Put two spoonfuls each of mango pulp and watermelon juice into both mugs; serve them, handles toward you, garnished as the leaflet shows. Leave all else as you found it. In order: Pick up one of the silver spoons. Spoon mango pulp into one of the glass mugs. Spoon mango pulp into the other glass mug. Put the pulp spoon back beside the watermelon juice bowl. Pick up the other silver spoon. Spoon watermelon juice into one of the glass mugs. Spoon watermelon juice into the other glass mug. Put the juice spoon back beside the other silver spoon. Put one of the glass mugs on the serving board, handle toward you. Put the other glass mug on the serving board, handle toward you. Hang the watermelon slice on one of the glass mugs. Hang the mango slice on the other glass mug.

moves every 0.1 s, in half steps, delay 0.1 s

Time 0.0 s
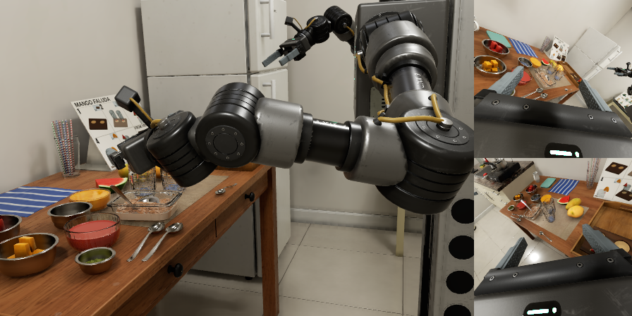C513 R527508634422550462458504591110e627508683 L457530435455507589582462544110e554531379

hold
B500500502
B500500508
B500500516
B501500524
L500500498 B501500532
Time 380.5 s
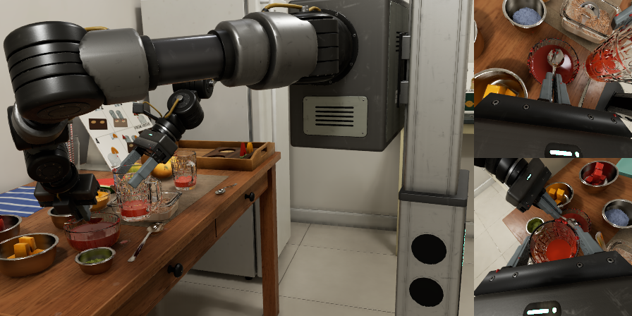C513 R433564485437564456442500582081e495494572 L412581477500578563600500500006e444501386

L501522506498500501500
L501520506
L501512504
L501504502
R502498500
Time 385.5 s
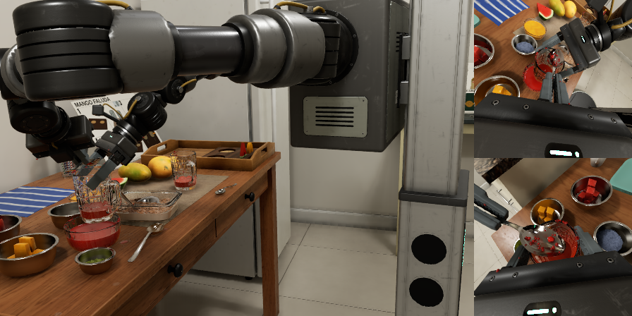C513 R411564485438564456442500582081e493498561 L416547473504564577598482509006e455494371

L501482504473488467500
L501482506473488467500
L501482506471488467500
L500482508472488469500e469456565
L498482508473488467500e470456569
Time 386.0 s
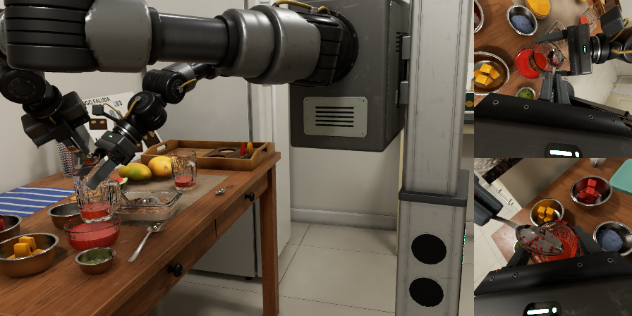C513 R411564485438564456442500582081e493498561 L416543474517577562588459526006e446487383

L498484508472488469500e471462571
L498486508474488469500
L498488508477490474500
L499494504486494482500
L500496502
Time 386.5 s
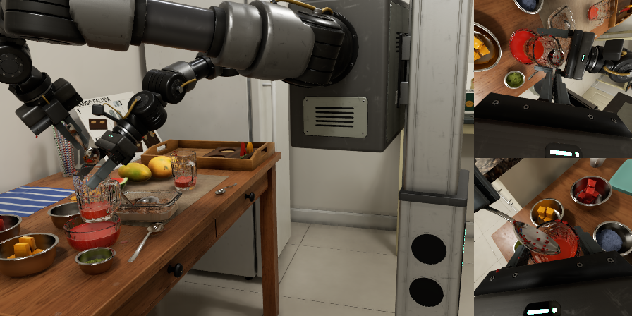C513 R411564485438564456442500582081e493498561 L416540476533582547571446545006e440478400

hold
hold
hold
hold
hold
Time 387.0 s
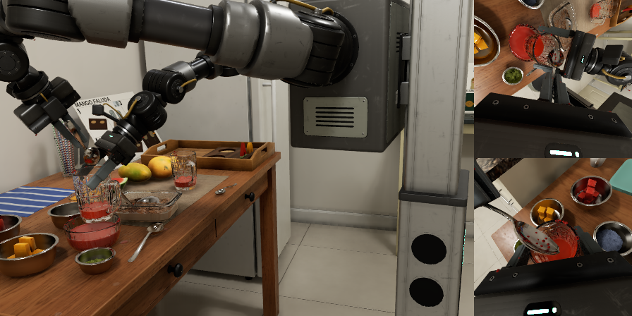C513 R411564485438564456442500582081e493498561 L415539476535582545569445547006e439477403

hold
hold
hold
R529498501
R555498501
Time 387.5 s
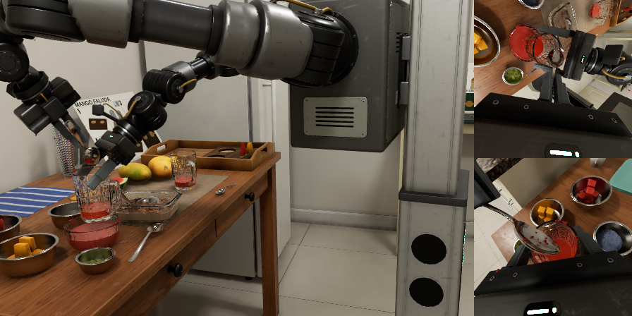C513 R411564485438564456442500582081e493498561 L415539476535582545569445547006e439477403

R582498501
R592496501 L502502500501502504500e503494495
R586498500498500500500 L500518498506510518500
R568498499e506488526 L499538498515518534500
R539500499 L497558495522526546500
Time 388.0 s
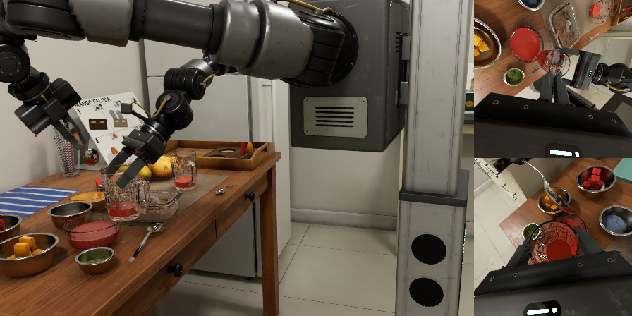C513 R428563485437564456442500582081e495496570 L415541476533583545573447544006e439477401

R515500497 L495566495527530553500
L493572496528534558500
R502498500 L492574498526534557500
L491586502525530553500
L489596502520526546500
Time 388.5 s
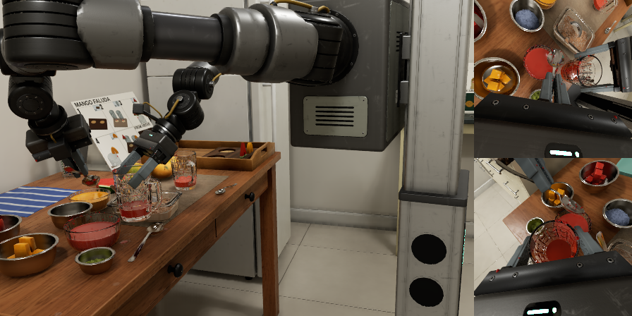C513 R433564485437564456442500582081e495495572 L414557475509582556597480514006e444488386

L491598504514516528500
L492590506506506512500
L496574507
L498556510498500501500
L500540508
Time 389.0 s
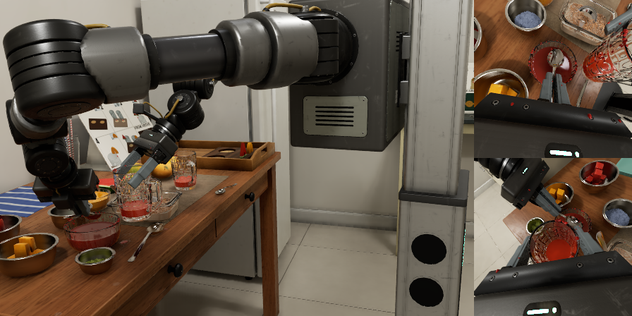C513 R433564485437564456442500582081e495495572 L412579476500577563600500501006e445501384

L503530507498500501500e492508515
L501524504e493502513
L501518506498500501500e493506513
L501512504e493506511
hold
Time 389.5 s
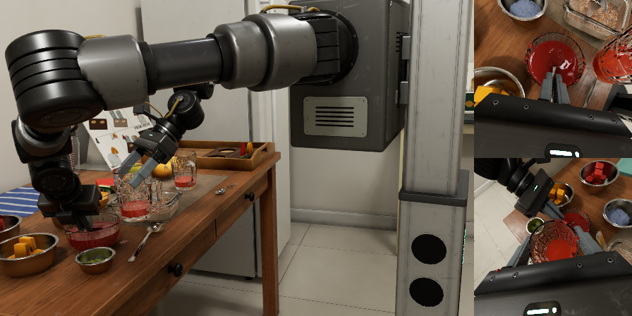C513 R433564485437564456442500582081e495495572 L411587478499578562600500501006e443503388

hold
L502496499508500500500
L503478497546500498500
L502452490582500499500
L501420480569498502500
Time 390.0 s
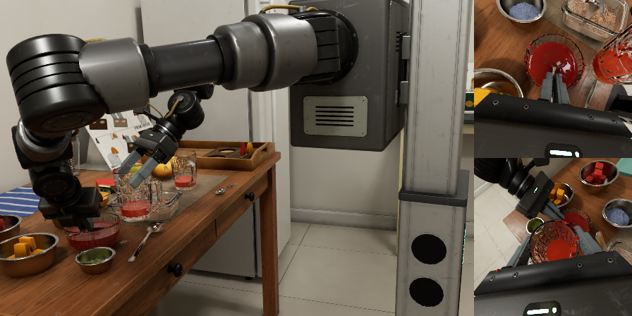C513 R433564485437564455442501582081e495495572 L412587479500572569600500500006e445506385

L502396484530500503500
L507388496502500500500
L513398499492500500500
L516410491
L514422485496502499500
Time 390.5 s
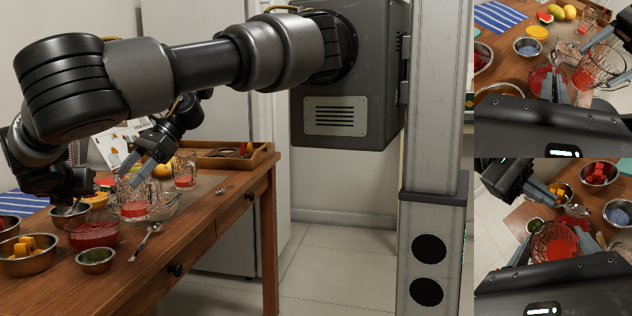C513 R433564485437564455442501582081e495495572 L413564476499551586600500501006e454504371

L512438482
L511452488
L510472494500500500500
hold
hold
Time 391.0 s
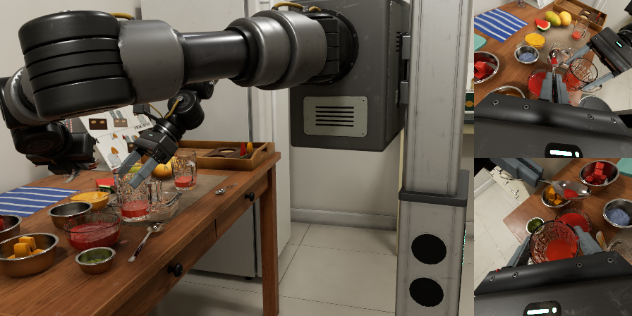C513 R433564485437564456442500582081e495495572 L416550473499552585600500501006e459499366

hold
hold
hold
hold
hold
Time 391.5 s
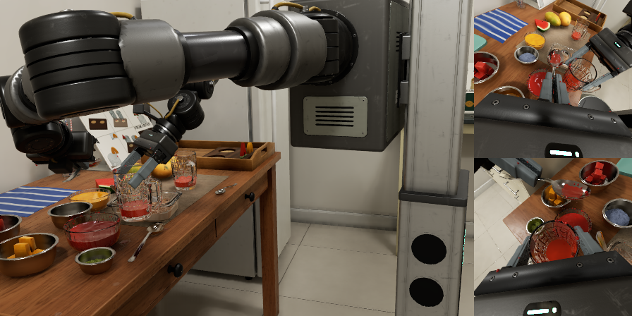C513 R433564485437564456442500582081e495495572 L416550473499552585600500501006e459499366

hold
hold
hold
hold
hold
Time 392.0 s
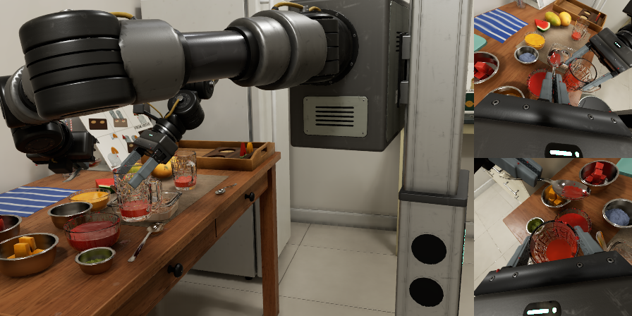C513 R433564485437564456442500582081e495495572 L416550473499552585600500501006e459499366

hold
hold
R484498500
R465498500
R445496499
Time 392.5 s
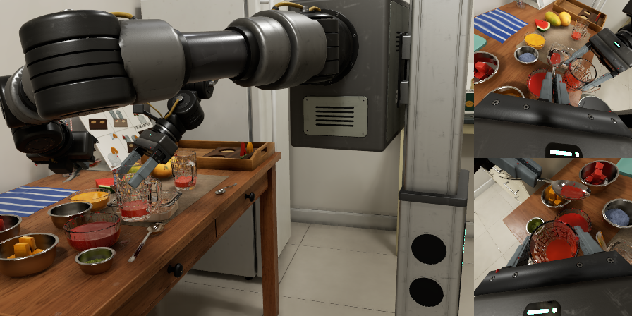C513 R433564485437564456442500582081e495495572 L416550473499552585600500501006e459499366

R434496499
R428496500 L500498500
R432496501 L500498500499500498500
R444496501 L502492500490496489500
R458496503 L503486503482492479500
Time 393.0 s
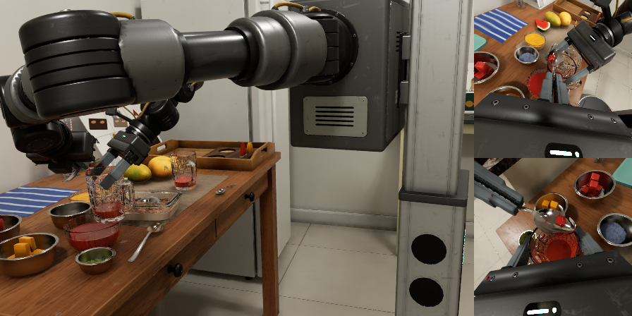C513 R416564485438564455442501582081e493497564 L416550473500552585600499501006e459499366

R479496503 L505482503476488472500e478470524
L505482505475488467500
L505482505473488467500
L503482505473488467500
L501482504472488469500
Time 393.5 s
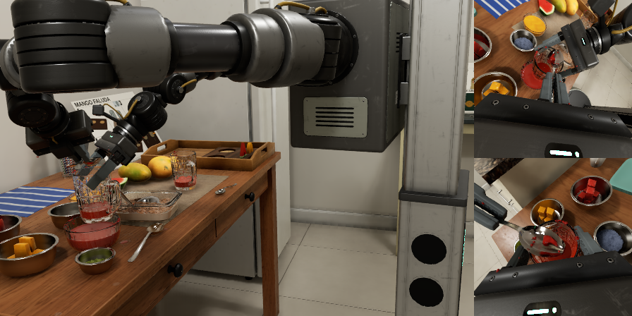C513 R411564485437564456442500582081e493498561 L416547473506566574597477512006e453493373

L501482506473486467500
L501482506473488467500
L500482508473488467500
L498484508473488467500
L498484508473488467500
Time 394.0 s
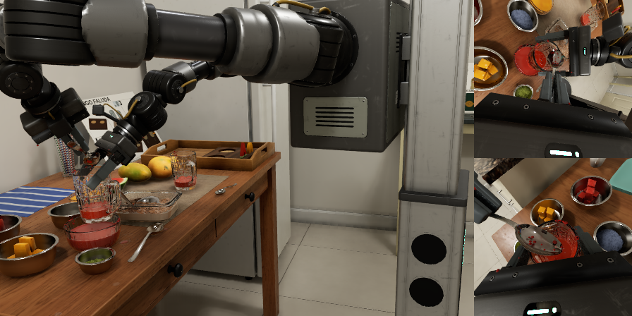C513 R411564485437564456442500582081e493498561 L416542474520578559585456530006e445485386

L498486508474488469500
L498488508477490474500e480460567
L499492504485494484500
hold
hold
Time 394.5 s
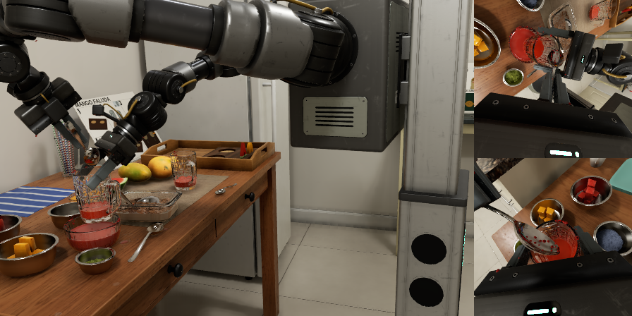C513 R410564485437564456442501582081e493498561 L415539476534582546569445546006e439477401

hold
hold
hold
hold
hold
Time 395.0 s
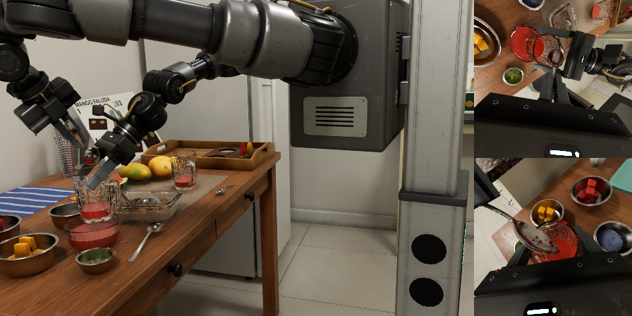C513 R411564485437564456442501582081e493498561 L415539476534582546569445547006e439477402

hold
hold
R527498500
R555498501
R582496501502500500500
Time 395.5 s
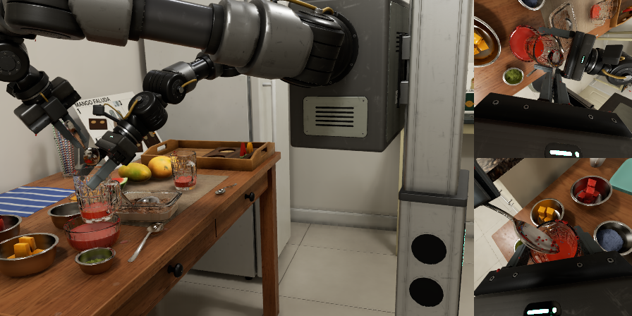C513 R412564485437564456442500582081e493498562 L415539476534582546569445547006e439477402

R592496501 L504502501501502502500
R586498500e508484535 L502518500507510516500e503504497
R570500500e506488526 L499540498515518532500e512524456
R539500501e502492511 L497556497522526548500e518544432
R516498500 L495566495526530555500e523552429
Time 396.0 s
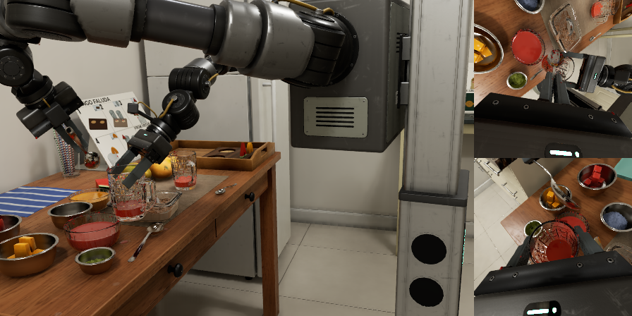C513 R431564485437564456443500582081e495495571 L415543476529584547577451540006e440478398

L493570494528534558500e526550434
L493576496528534558500
L492586500525530553500
L489598502521524544500
L491598504512516527500
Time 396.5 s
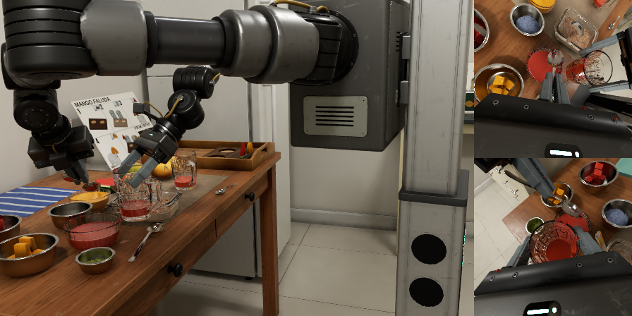C513 R433564485437564456442500582081e495495572 L413562475505580560599488508006e446491383

R500498500 L492590506
L496572509
L500556510500500502500
L501538506498500501500
L503530507
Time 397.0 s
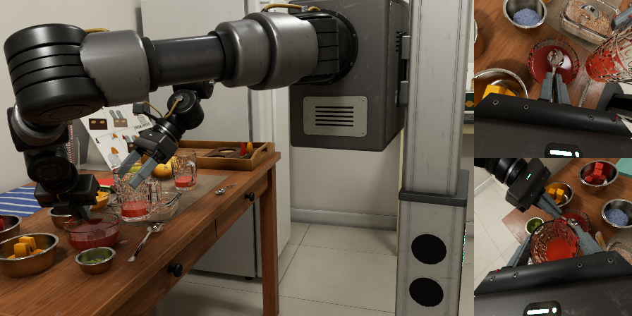C513 R433564485437564456442500582081e495495572 L412582477500577564600500501006e445502385

L501524506
L501520506498500500500
L501512502
hold
hold
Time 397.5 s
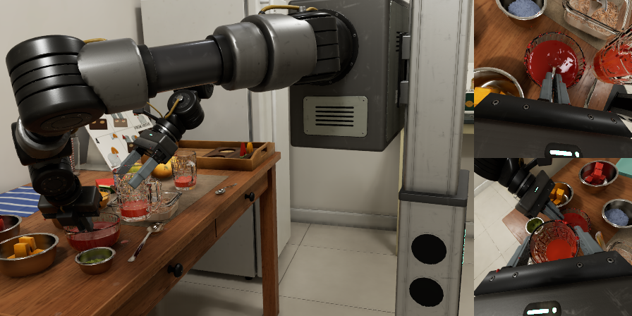C513 R433564485437564456442500582081e495495572 L412588478500578562600500501006e443505388

L502496500508500500500
L500478498545498500500
L500452490582498501500e556546421
L501420480569500502500e552522426
L504396484532500503500
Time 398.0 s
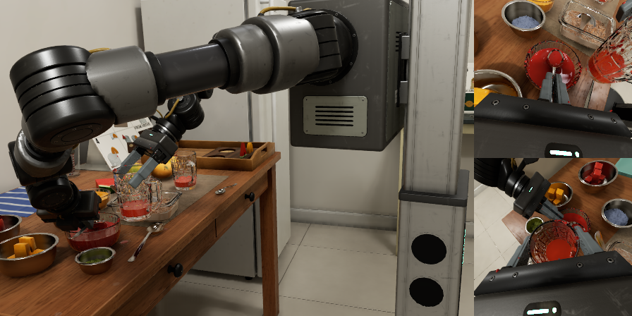C513 R433564485437564456442500582081e495495572 L412584479500560580600499501006e448509380

L509386496502500500500
L515398497492500500500
L514412491
L511424486496502499500
L512438484
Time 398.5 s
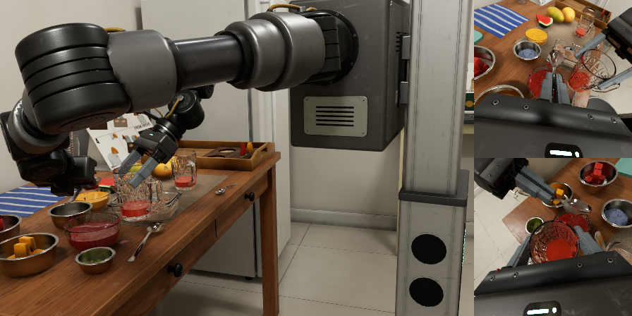C513 R433564485437564456442500582081e495495572 L414560476499551586600500502006e456502370

L511450488
L510470494
hold
hold
hold
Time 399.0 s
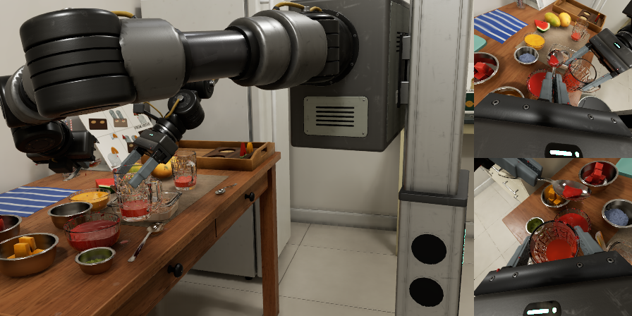C513 R433564485437564456442500582081e495495572 L416550473500552586600500501006e459499366

hold
hold
hold
hold
hold
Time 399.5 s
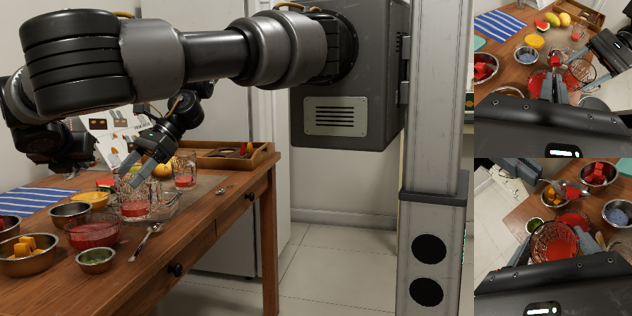C513 R433564485437564456442500582081e495495572 L416550473500552586600500501006e459499366

hold
hold
hold
hold
hold
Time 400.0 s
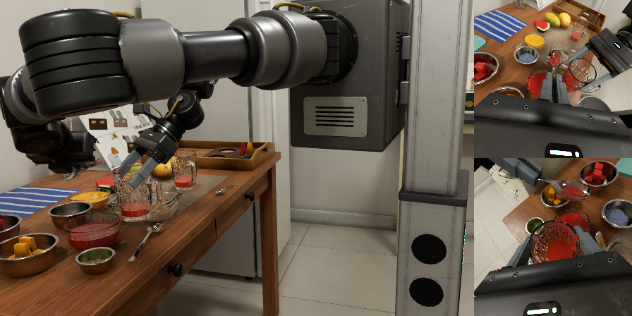C513 R433564485437564456442500582081e495495572 L416550473500552586600500501006e459499366

hold
hold
hold
hold
hold
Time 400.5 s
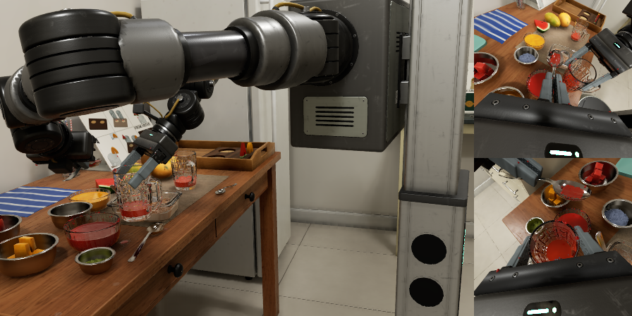C513 R433564485437564456442500582081e495495572 L416550473500552586600500501006e459499366

hold
hold
hold
R484498500
R465496500
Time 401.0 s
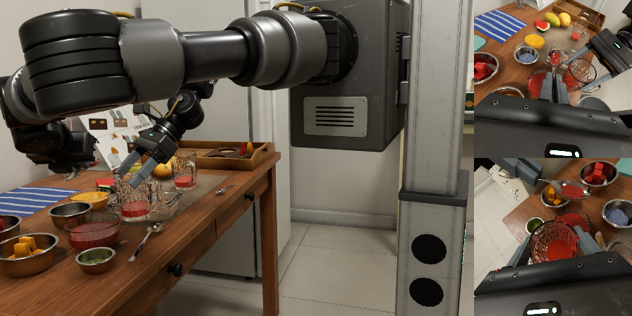C513 R433564485437564456442500582081e495495572 L416550473500552586600500501006e459499366

R445496499
R434496499
R430498500
R432496501 L502498500498498500500
R444496501 L502492500492494490500
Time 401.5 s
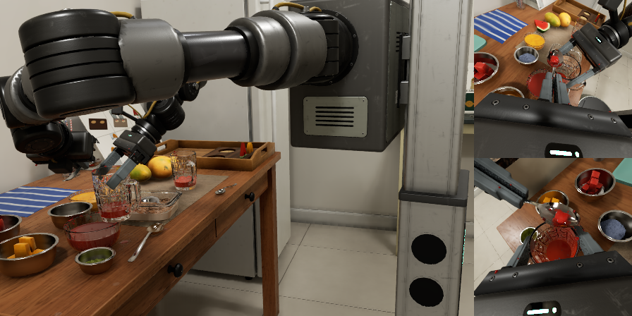C513 R420564485438565456442500582081e494496566 L416550473500552586600500501006e459499366

R459496501 L504486501482492479500
R479496501 L503484503476490470500
L505482505475488467500
L505482505473486467500
L503482503472488469500e469464544
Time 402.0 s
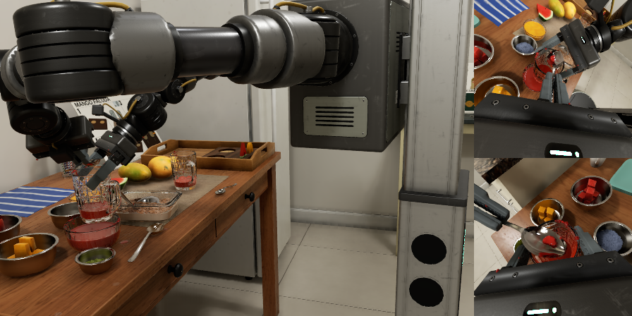C513 R410564485437564456442500582081e493498560 L416547473504563578598482509006e455495370

L501482504473488467500e466460548
L501482504473488467500
L501482506473486467500
L500482508473486467500
L498484508473488467500
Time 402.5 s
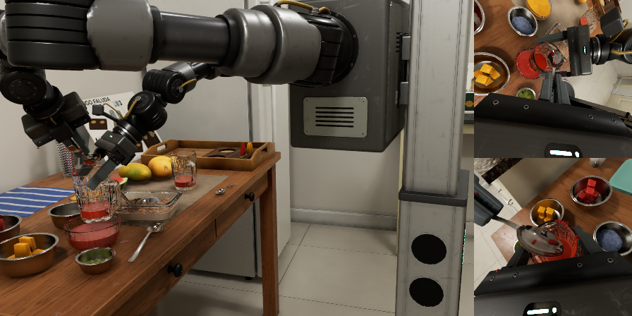C513 R411564485437564456442500582081e493498560 L416543474516576563588460526006e447487382

L498484508475488467500
L498486508476488470500
L498488508477490474500
L499492506485494484500
hold
